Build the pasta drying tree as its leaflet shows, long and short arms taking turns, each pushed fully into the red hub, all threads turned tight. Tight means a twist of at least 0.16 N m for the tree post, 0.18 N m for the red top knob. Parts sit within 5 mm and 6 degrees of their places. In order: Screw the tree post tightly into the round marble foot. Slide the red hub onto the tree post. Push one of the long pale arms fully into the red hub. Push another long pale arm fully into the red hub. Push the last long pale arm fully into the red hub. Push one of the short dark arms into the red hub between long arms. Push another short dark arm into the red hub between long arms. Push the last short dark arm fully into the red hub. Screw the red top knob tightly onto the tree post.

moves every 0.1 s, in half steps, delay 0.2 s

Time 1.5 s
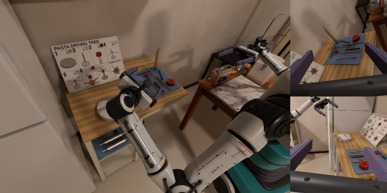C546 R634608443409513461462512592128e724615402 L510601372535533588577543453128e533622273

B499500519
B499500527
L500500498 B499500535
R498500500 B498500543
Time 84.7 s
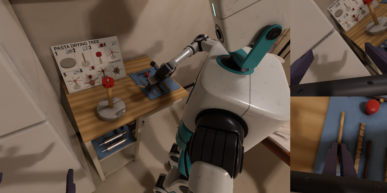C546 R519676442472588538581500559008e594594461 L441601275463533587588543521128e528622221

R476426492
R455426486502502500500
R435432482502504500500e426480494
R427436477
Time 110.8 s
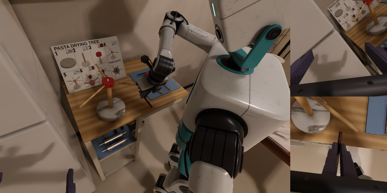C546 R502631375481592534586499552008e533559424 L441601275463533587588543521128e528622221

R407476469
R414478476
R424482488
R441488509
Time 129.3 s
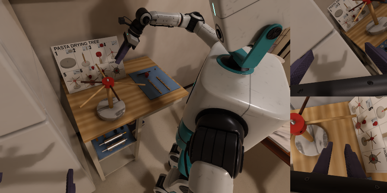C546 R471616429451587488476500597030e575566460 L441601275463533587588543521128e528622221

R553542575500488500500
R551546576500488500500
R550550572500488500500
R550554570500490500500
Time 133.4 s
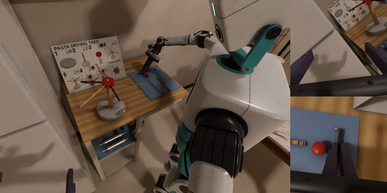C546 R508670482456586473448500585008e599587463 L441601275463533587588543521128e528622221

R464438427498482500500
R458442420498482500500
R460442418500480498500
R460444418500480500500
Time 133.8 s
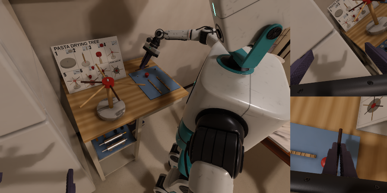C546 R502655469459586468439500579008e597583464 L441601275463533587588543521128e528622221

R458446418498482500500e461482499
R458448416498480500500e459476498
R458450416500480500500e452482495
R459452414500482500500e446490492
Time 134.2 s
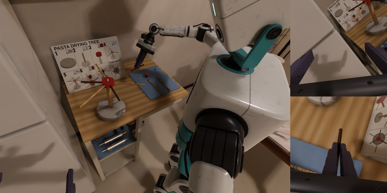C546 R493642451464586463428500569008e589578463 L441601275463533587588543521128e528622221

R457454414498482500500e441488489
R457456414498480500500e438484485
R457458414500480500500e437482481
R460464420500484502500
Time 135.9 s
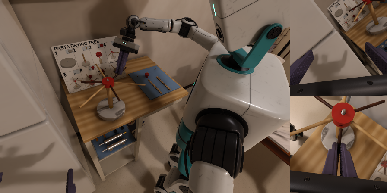C546 R471624408476586454412500547008e561573454 L441601275463533587588543521128e528621221

R497500494
R497500494
R497500494
R497500494
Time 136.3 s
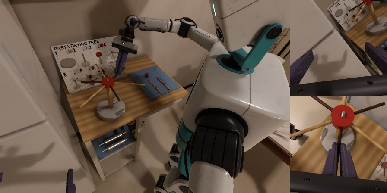C546 R471623407476586455412500547008e560572453 L441601275463533587588543521128e528621221

hold
R499500496
R497500494
R496500491
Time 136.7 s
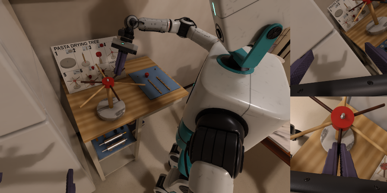C546 R470623406476586455412500547008e559572453 L441601275463533587588543521128e528621221

R496500491
R495500493
R495500493
R496500491
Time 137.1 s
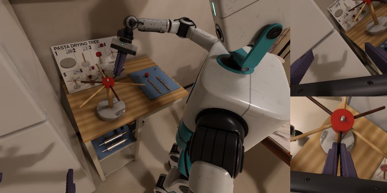C546 R469624404476586455412500547008e558572452 L441601275463533587588543521128e528621221

R496500491
R497500493
R497500494
R497500496
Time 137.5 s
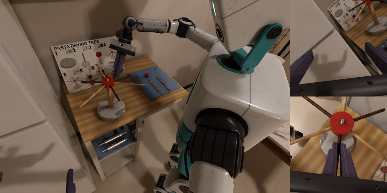C546 R468624402476586455412500547008e557572451 L441601275463533587588543521128e528621221

hold
hold
R497500496500500502522
hold
hold
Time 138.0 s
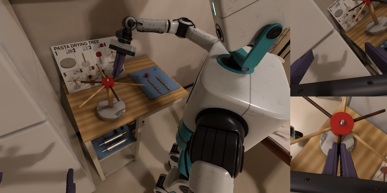C546 R468624402476586455412500547008e557572451 L441601276463533587588543521128e528621221

hold
hold
hold
hold
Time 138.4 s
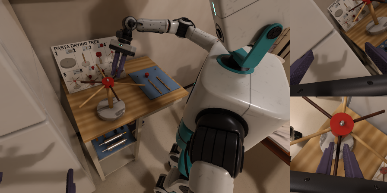C546 R468624401476586455411499547030e556572451 L441601275463533587588543521128e528621221

hold
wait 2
R500480502
R503460504500498500503
R516456521504492499500
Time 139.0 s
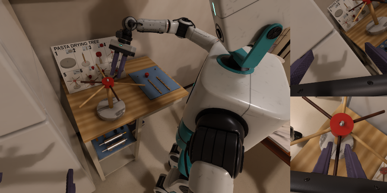C546 R468622402476586455412499547030e557572451 L441601275463533587588543521128e528621221

R532468541507482497508
R544490563512474498500
R555514573514470497505
R557524577515468495500e527494513
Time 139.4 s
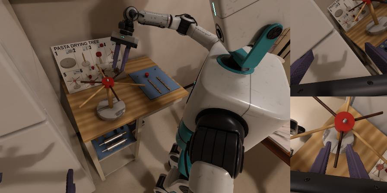C546 R474615410482589457406498535038e559568453 L441601275463533587588543521128e528621221

R557524577515466495503
R555524577516466497500
R555528577516468497504
R553532575516468497500
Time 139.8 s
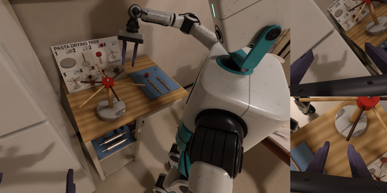C546 R486621427494593464401497510045e565568456 L441601275463533587588543521128e528622221

R551536574516466499500
R550542572516466501500
R548546568514468501500
R545550567514468501500
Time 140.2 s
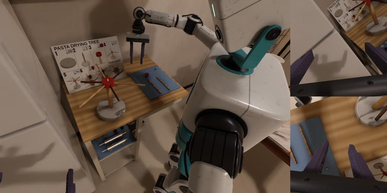C546 R498629444501597475401497485049e572570459 L441601275463533587588543521128e528622221

R543556565515468503503
R540560562515468505500
R538564560515468505500e536514509
R537566558515466505500e536514507
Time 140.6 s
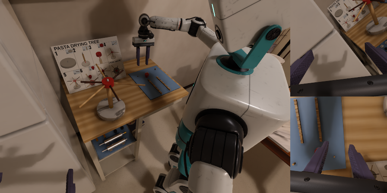C546 R507641458503599486408498461049e580574462 L441601275463533587588543521128e528622221

R535566556513468506500e540512507
R532566549511474506500e536518505
R524564540511480504500e523522502
R515558524507486503500
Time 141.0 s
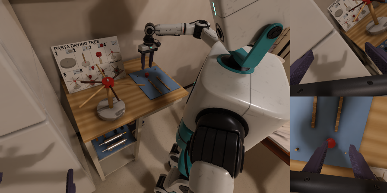C546 R515656471501600497420499440052e588577463 L441602275463533587588543521128e528622221

R506550511
R503536504502498500500
R498520502
R500510500
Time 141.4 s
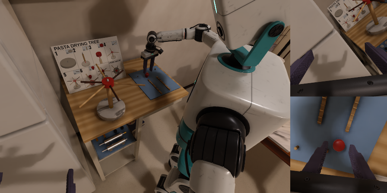C546 R517667474500600500424500435052e589581463 L441601275463533587588543521128e528621221

hold
hold
hold
R496516503e498516500 Le493510497
R495532505
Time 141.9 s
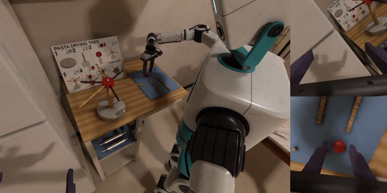C546 R517668474500600500424500435052e589582463 L441601275463533587588543521128e528621221

R496530503
R496518501
R500512500
R500504500
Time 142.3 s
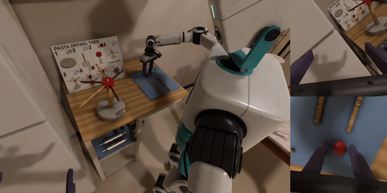C546 R516673475500600500424500435052e587585462 L441601275463533587588543521128e527622221

hold
R500500500500500500460
R500500500500500500460
R500500500500500500460
hold
R500500500500500500460
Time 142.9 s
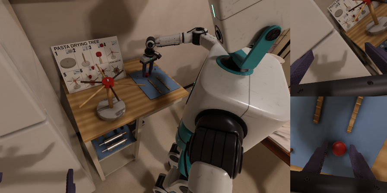C546 R516674475500600500424500435052e587585462 L441601275463533587588543521128e527622221

R500500500500500500490
R500500500500500500490
R500500500500500500490
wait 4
R500478500
R500454500
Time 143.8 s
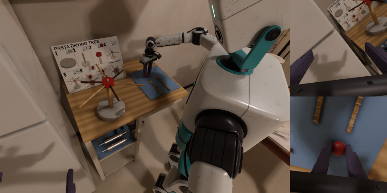C546 R516674475500600500424500435032e587585462 L441601275463533587588543521128e527622221

R498430498
R497414494500498500500
R485410476500490500500
R471416457500482500500
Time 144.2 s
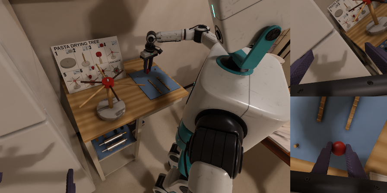C546 R516660474500600501425500434032e590580463 L441601275463533587588543521128e527622221

R463424442500478498500
R458428437498476498500
R457430435498474500500
R457430435500474500500
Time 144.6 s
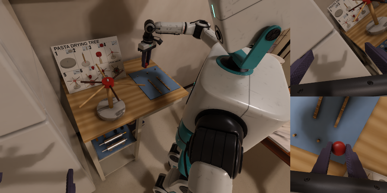C546 R508642463500600500436500423032e584575463 L441601275463533587588543521128e527622221

R459432432500476500500e448468485
R457432433500476500500e448464481
R454436431500474500500
R452442428500472500500
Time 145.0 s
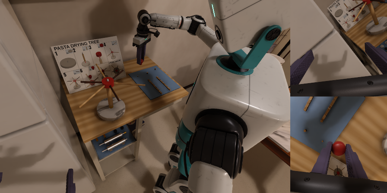C546 R499627448500600501452500412032e573568459 L441601275463533587588543521128e527622221

R449446426500474500500
R451452424500474500500
R448460420498472500500
R446468417498472500500
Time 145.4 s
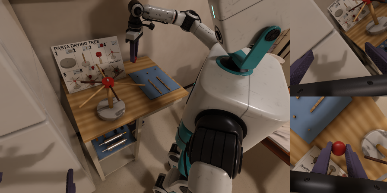C546 R488615431500600501472501404032e559562452 L441601275463533587588543521128e527622221

R443478415500474500500
R443486413500474502500
R443494413500474502500
R443498415500476502500
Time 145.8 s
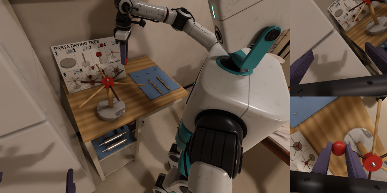C546 R476609412500600500492500400032e544559439 L441601275463533587588543521128e527622221

R446500421500478502500
R454500429500480502500
R465508445500484502500
R474516460500488502500
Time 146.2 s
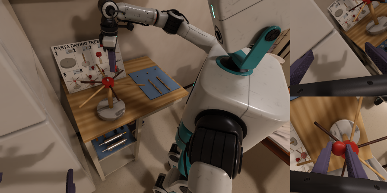C546 R465609394500600500510500400032e532558422 L441601275463533587588543521128e527622221

R484518479
R493516493498498500500
R500510500
R502504500500500500500
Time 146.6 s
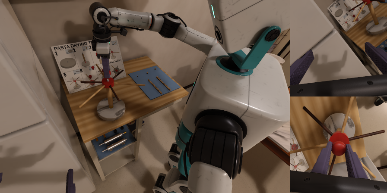C546 R461613389500600500515500401032e529560417 L441601275463533587588543521128e527622221

hold
hold
hold
R498502500
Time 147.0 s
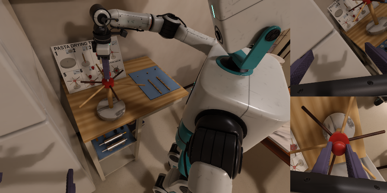C546 R461613389500600500516500401032e529560417 L441601275463533587588543521128e527622221

R498504500
R498508500
R500510500
R500510500
R500508500
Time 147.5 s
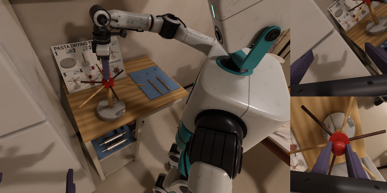C546 R461614389500600500515500401032e529561417 L441601275463533587588543521128e527622221

R500508500
R500508500
R500506500
hold
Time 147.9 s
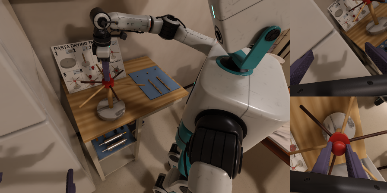C546 R461616389500600500516500401032e529561417 L441601275463533587588543521128e527622221

R500506500500500498500
hold
hold
R500506500500546500500
R500506500500592500500
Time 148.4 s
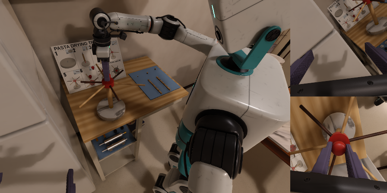C546 R461616389500600500516500401032e529561417 L441601275463533587588543521128e527622221

R500506500500608500500
R500506500500610500500
R500506500498610500500
R500506500498610500500
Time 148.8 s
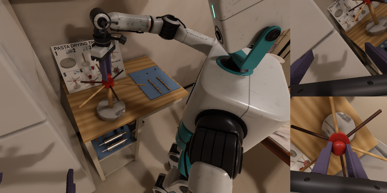C546 R461616389500600500452500412032e529561417 L441601275463533587588543521128e527622221

R500506500498610500500
R500506498498610500500
R500506498498610500500e500492502
R498506498500608500500
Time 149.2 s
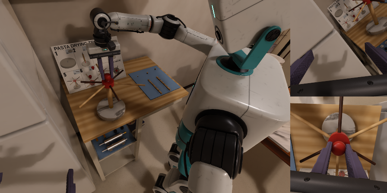C546 R461616389500600500403500476032e529560417 L441601275463533587588543521128e527622221

R498506498500608500500
R498506500498610500500
R498506500498610500500
R498506498500610500500
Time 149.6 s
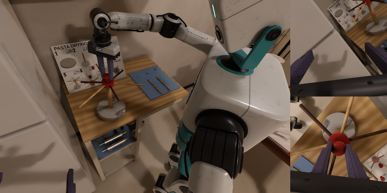C546 R461616389500600500417500555032e530559417 L441601275463533587588543521128e528622221

R498506498500610500500
R498506500500610500500
R498506500500610500500
R498506500500610500500
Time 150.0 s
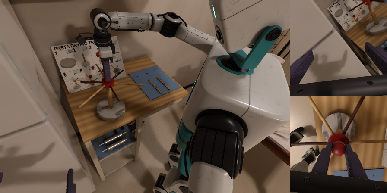C546 R461616389500600500485500599032e530558417 L441601275463533587588543521128e528622221

R498506500500610500500
R498506500500610500500
R498506500500610500500
R498506500500610500500
